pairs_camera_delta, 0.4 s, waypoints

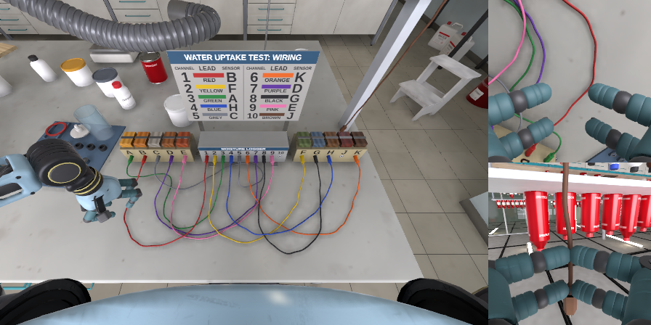R 315 -437 44, -35 -69 64, -94 29 -20, 0, tips 19 -6 109, 19 7 109, -19 9 109, -19 -8 109. L -337 122 535, 0 55 83, -82 47 -31, 28, tips 19 22 109, 19 -22 109, -19 -22 109, -19 22 109. Base. Head 0 56. Camera 643, 0 -56 -83

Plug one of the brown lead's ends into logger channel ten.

R: position x=+12 y=+30 z=-38 rotation rx=+1.1 ry=-6.0 rz=-8.1 thumb thumb_x=+0 thumb_y=+2 thumb_z=-1 index index_x=+0 index_y=-4 index_z=-2 middle middle_x=+0 middle_y=-4 middle_z=-3 ring ring_x=+0 ring_y=+4 ring_z=-3 | L: position x=+0 y=+0 z=+0 rotation rx=-0.1 ry=+0.0 rz=+0.0 thumb thumb_x=+0 thumb_y=+0 thumb_z=+0 index index_x=+0 index_y=+0 index_z=+0 middle middle_x=+0 middle_y=+0 middle_z=+0 ring ring_x=+0 ring_y=+0 ring_z=+0 | base forward=+0 left=+0 turn_left=+0.0
